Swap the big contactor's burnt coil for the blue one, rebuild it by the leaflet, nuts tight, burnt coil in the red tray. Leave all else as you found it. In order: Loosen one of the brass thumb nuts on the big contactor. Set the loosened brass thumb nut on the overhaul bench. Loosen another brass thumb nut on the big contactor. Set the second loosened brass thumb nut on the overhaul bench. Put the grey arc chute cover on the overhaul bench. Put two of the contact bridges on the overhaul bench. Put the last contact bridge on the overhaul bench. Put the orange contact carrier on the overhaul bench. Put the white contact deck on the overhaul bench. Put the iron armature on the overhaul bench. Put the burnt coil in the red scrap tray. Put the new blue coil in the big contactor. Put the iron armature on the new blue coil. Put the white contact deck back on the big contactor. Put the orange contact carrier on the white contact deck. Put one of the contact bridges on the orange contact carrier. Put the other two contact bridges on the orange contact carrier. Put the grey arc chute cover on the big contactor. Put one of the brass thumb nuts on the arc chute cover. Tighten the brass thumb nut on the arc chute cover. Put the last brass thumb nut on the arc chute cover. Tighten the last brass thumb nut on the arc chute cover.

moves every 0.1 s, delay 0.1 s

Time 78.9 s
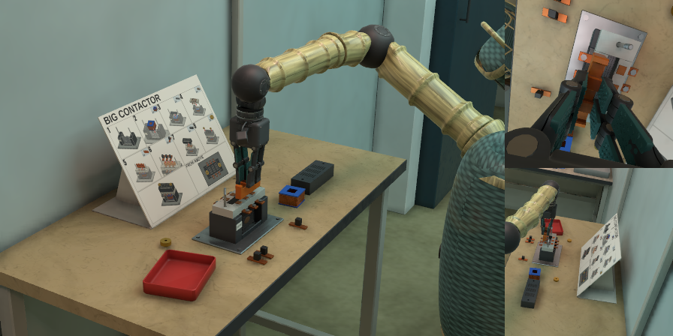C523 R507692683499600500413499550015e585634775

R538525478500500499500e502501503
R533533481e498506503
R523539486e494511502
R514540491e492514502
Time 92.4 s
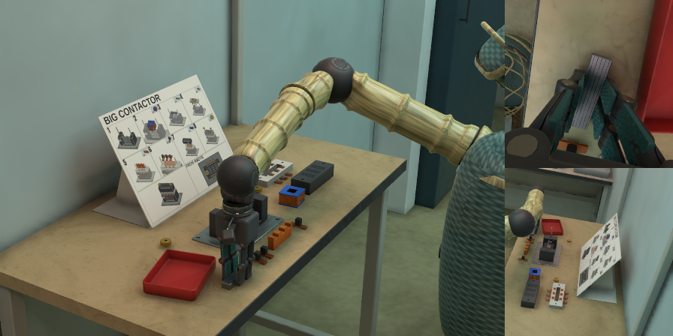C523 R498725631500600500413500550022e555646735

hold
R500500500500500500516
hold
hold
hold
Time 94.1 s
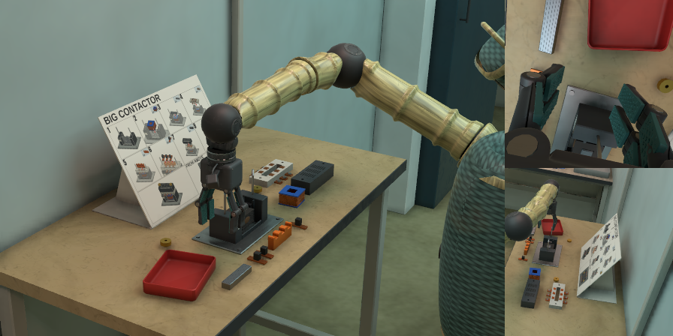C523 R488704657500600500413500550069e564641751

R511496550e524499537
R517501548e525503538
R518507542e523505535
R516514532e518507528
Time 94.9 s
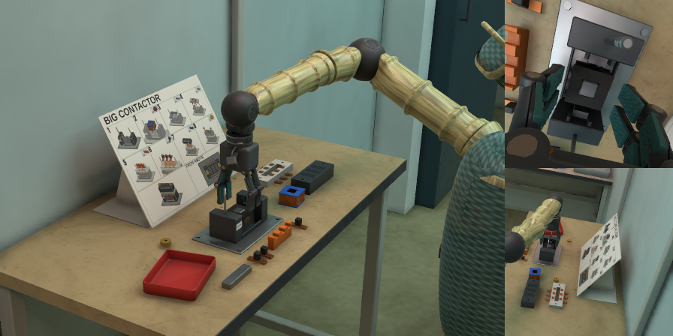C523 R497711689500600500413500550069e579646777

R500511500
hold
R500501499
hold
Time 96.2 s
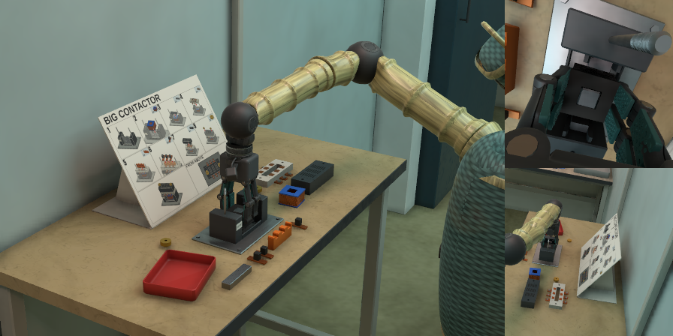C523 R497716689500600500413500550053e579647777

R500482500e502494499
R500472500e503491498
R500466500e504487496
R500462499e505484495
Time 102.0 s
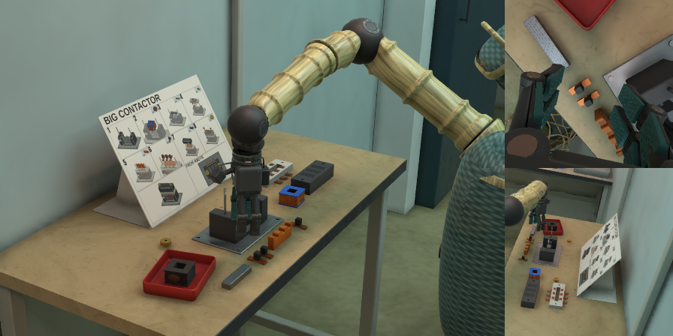C523 R504704654499600500478500598069e574624750

R533497545500482499500e530507548
R530498548500481499500e531509548
R527499550501481499500e532512546
R524500552501481499500e533515545
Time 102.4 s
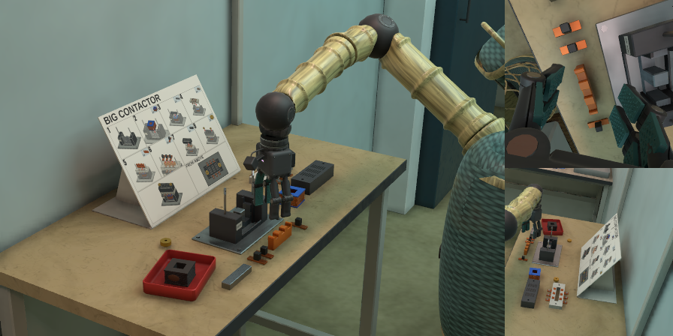C523 R519703673499600499452500588069e587627771

R520501553500481499500e534517543
R517501554500482499500e535518540
R514502554501482499500e535520537
R511502555501482499500e534521534
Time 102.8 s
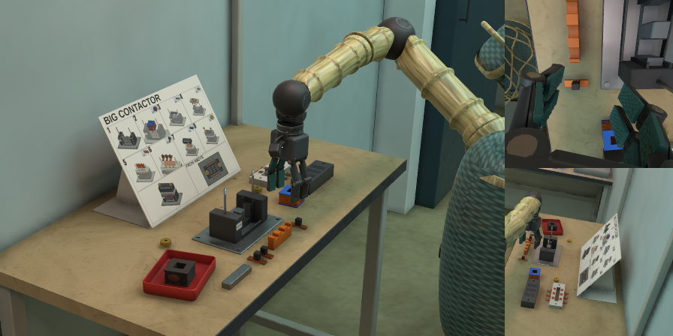C523 R527703696499600499430500571069e602634790

R507504555501483499500e533521531
R504506555501484499500e531521528
R502508548501486499500e526519522
R501510535500490500500e519515516
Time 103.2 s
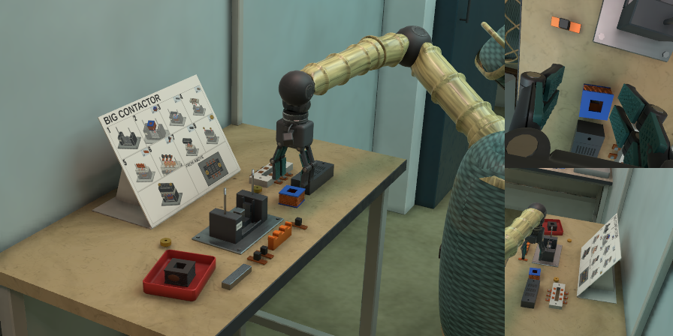C523 R531705722500600500413500549069e619645806

R500513520500494500500e510512510
R500515509e502508504
R500512502e499505501
R500505500501500500500
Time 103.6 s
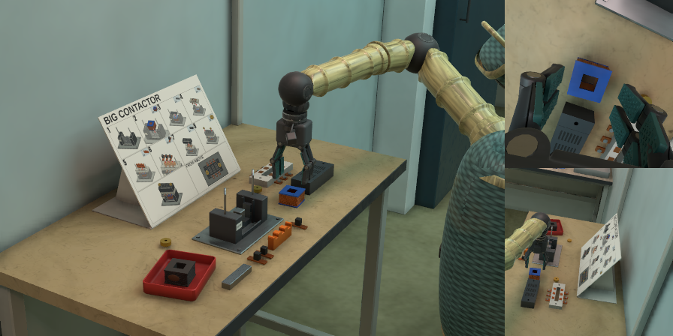C523 R531710730500600499409500542069e622648809

hold
hold
R499505499
R499510498
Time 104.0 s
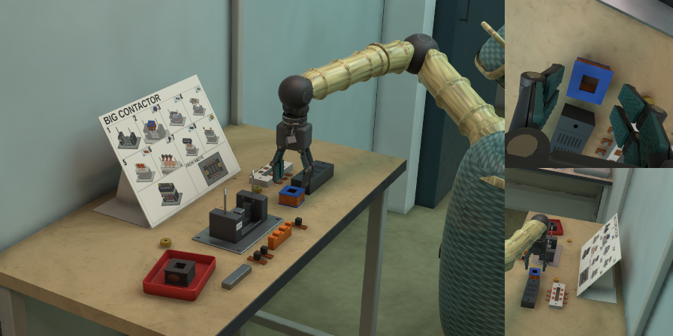C523 R531711730500600500409500542069e622649809

R500516498
R500518499
R500517500e498510503
R500513500
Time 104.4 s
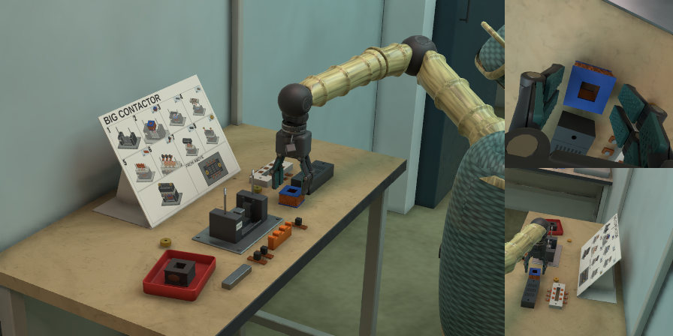C523 R531717729500600500409500542069e620650809

hold
R500501499
hold
hold
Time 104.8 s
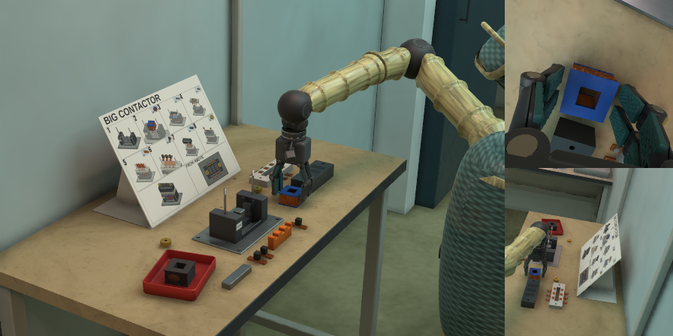C523 R531721729500600500409500542069e620653810

R501500500500500500472
hold
hold
hold
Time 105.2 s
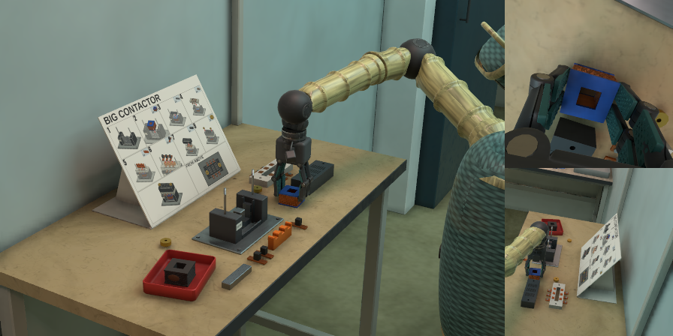C523 R531721729500600500409500542052e620653810

R499499499
R499494499
R500487498
R500477491
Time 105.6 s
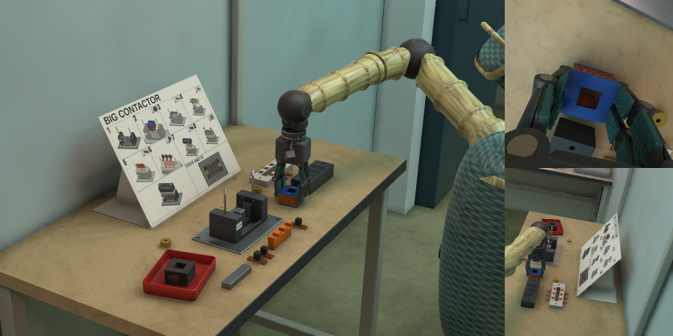C523 R531720729500600500409500542053e620652810

R498469481e492485491
R495462471500501500500e485481485
R492460465500502500500e480476479
R489458463500502500500e478473475
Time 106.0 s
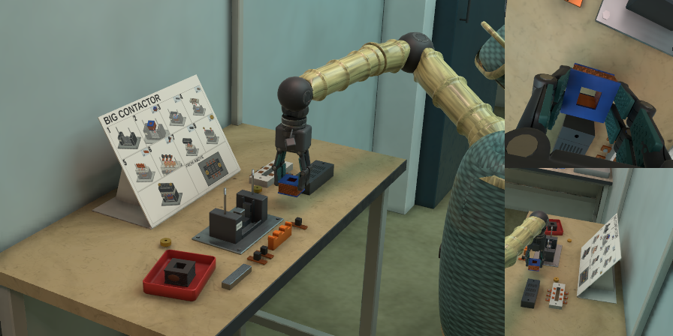C523 R530706720500600500410500543053e614643803

R486460463500502500500e476474473
R481461464500502500500e475476471
R476464465500502500500e473479469
R470467467500502500500e471481467
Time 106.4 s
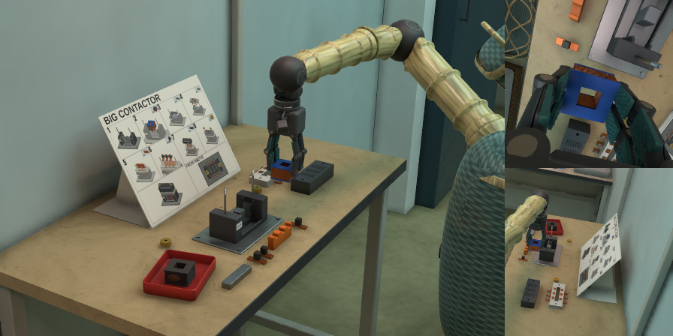C523 R523689704500600500411500545053e603633790

R465473469500502501500e470485466
R461484474500502501500e470492468
R461496480500502500500e471499472
R466513487500502500500e475506480
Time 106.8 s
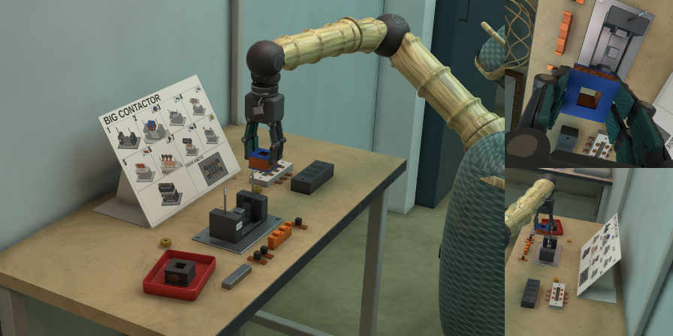C523 R510680693500600500412500548053e593629779

R473528491e479512489
R484539496e485517498
R492542499e491518504
R498534500500500501500e495514505
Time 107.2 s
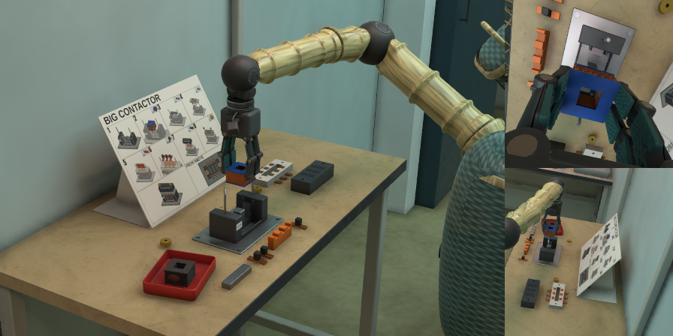C523 R498689688501600500413501549053e583633773

R500520500
R501508500
hold
hold
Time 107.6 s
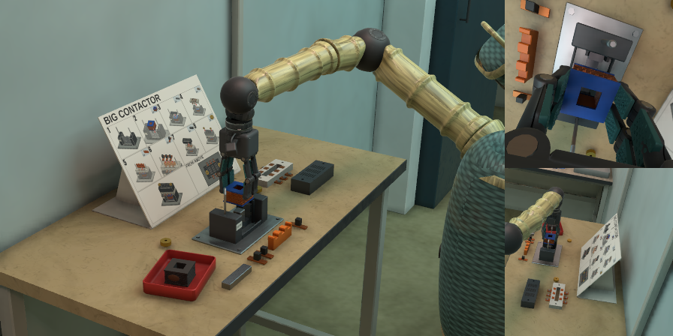C523 R497700688500600500413500549053e582637774

hold
R501502500
R501506501499501500500
R501511501
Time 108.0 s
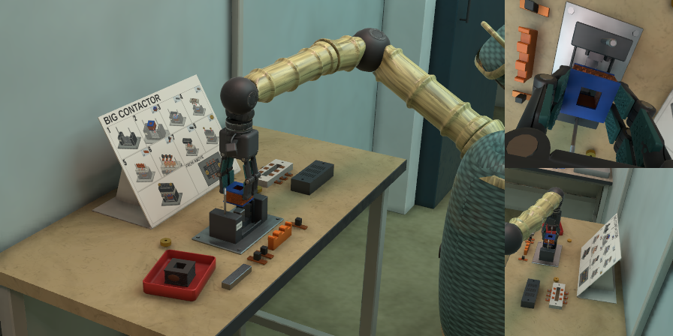C523 R497701688500600500413500550053e582638774

R501515501
R501517500e497510503
R500517500e496511503
R500518500e496509502
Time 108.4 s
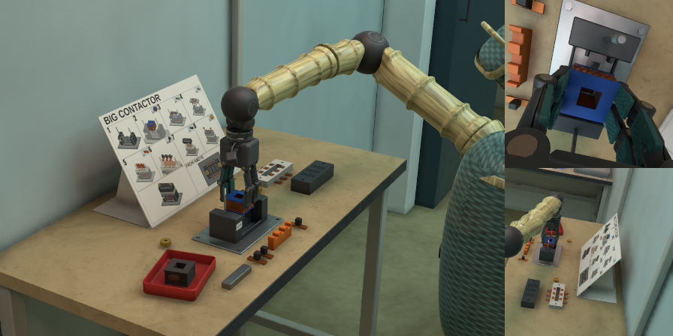C523 R497707689500600499414500550053e581640775

R500517499e497507501
R500515499e497507501
R500510500
R501504500
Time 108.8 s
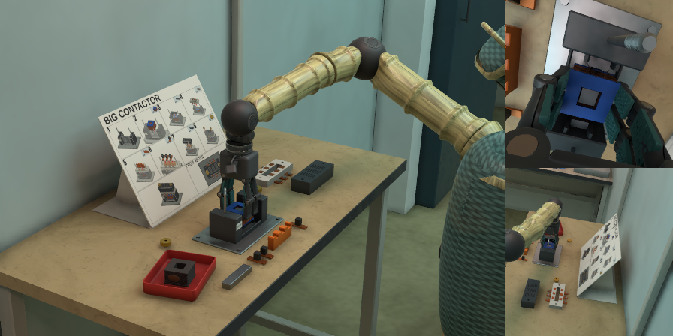C523 R497715689500600499413501550053e579644776

R501501500
hold
hold
R500502500500500500516
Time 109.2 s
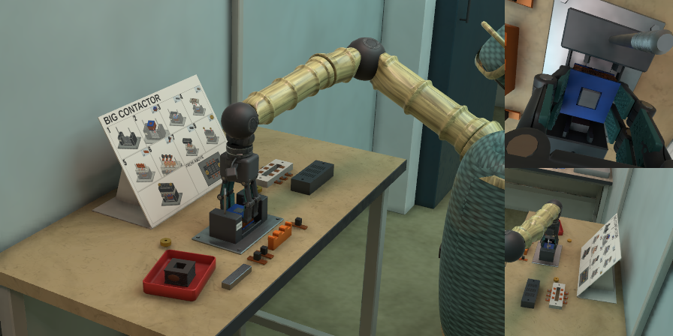C523 R498716689500600500413500550053e579644776

hold
hold
hold
R500495500
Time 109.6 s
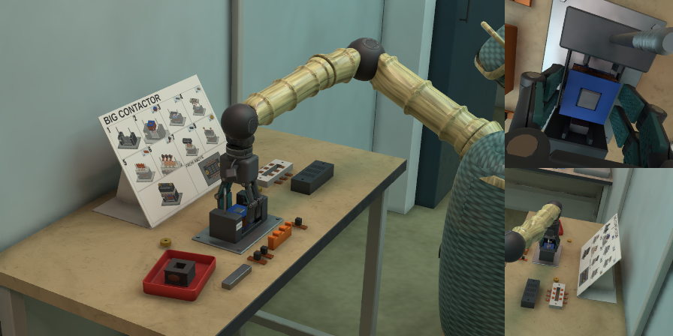C523 R497716689500600500414500550069e579644776

R500490499
R499481497
R496472494e500490493
R491470484e493490484
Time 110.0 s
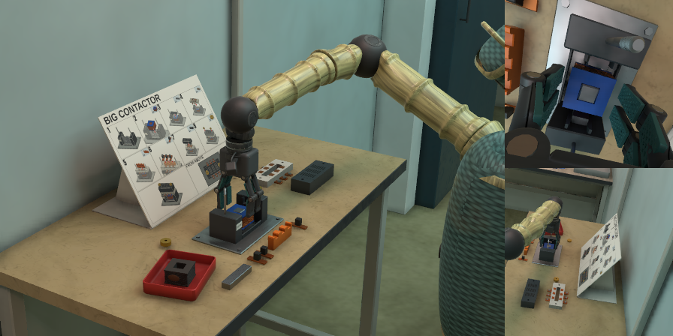C523 R497710688500600500413500550069e580642775

R484474471e484489472
R481482458e477491463
R482490451e474494459
R487498448500500500477e475497459
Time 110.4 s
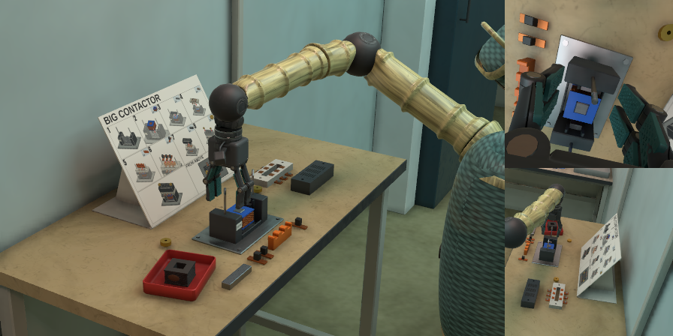C523 R490700672500600500413500550069e571637760

R494503446e478498461
R502507446e482499464
R509511447e485500468
R514514450e487500471
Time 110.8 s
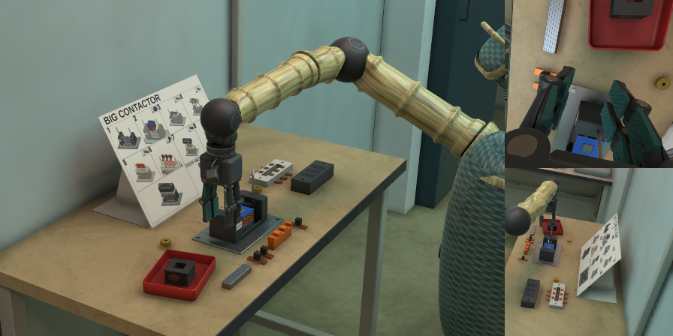C523 R490703649501600500414501550046e563636744

R519517453e489500474
R519518462e491502480
R515519474e493504487
R509518487e495506494
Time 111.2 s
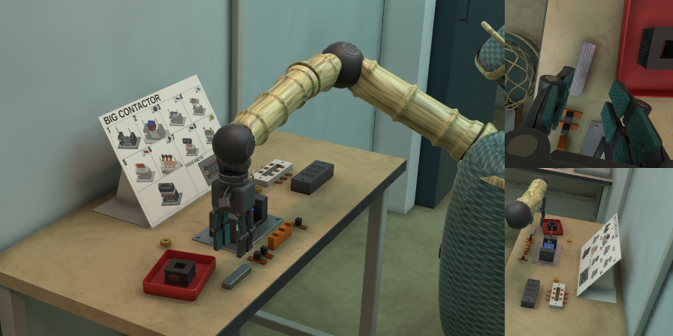C523 R497709633500600500414500550046e560637735

R504517495e496507499
R501511499e498506501
R500505500
hold
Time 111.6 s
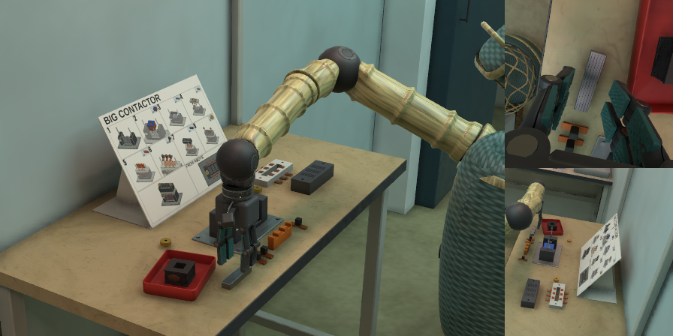C523 R498716631500600500414500550046e558639734

hold
R500504499500499500492
R500509499
R500514500
R500517500
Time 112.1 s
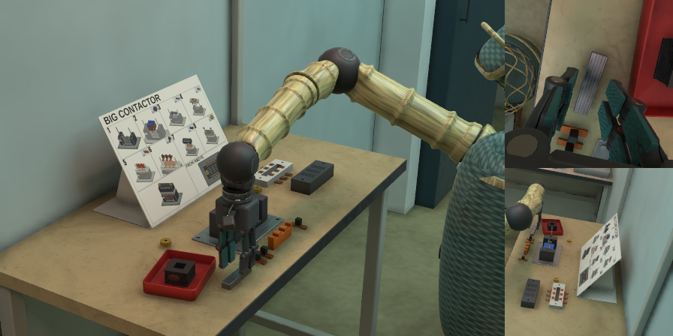C523 R498718631500600500413500549038e557640734

R500516500e496508500
R500512500e496508501
R500506500
R500501500
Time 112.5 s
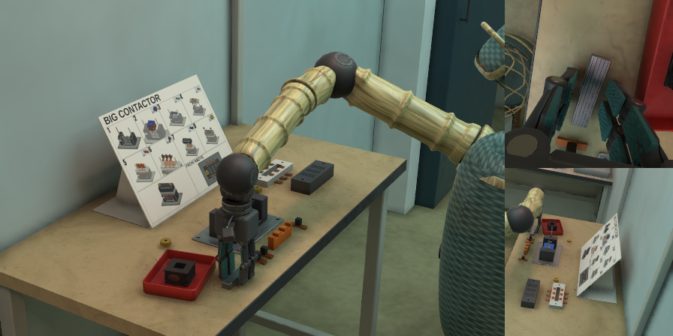C523 R498724631501600500413501549038e556643734

hold
hold
R500500500500500501472
hold
hold
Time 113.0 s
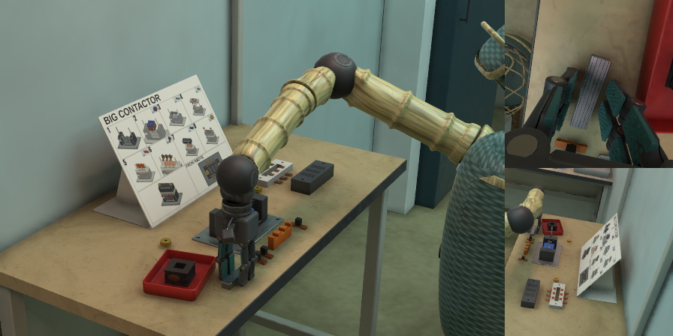C523 R498725631500600500413500549037e556643734

hold
R500498500
R500493500
R500484501
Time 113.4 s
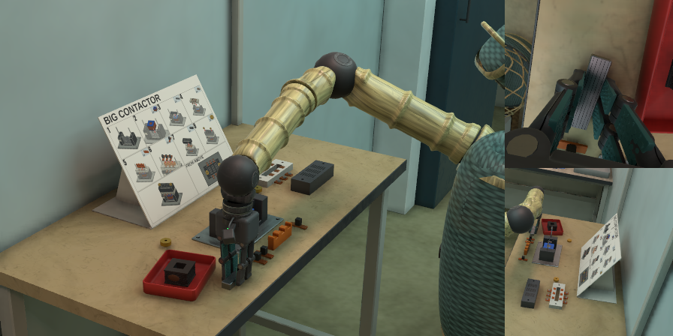C523 R498724631500600500413500549022e556642734

R500471507e507488505
R500459513e511485510
R500453520e514483514
R501451525e517481516
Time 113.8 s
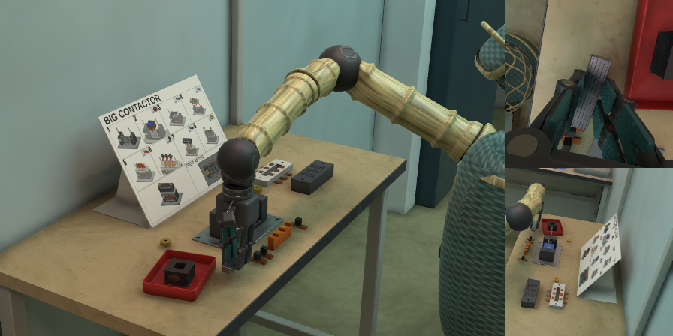C523 R498711635499600500413500549022e561636738

R501452528e518481518
R500453530e518483518
R500454533501500499500e518484518
R500455534e519486518
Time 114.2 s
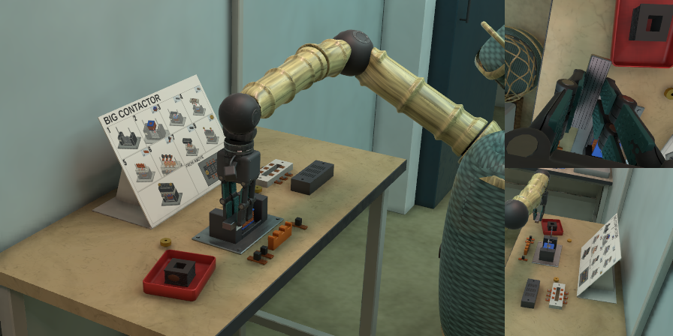C523 R498690647499600499413500549022e569628747

R500457537e520487520
R499461539e520489521
R499466543e520492523
R500473545e519496524
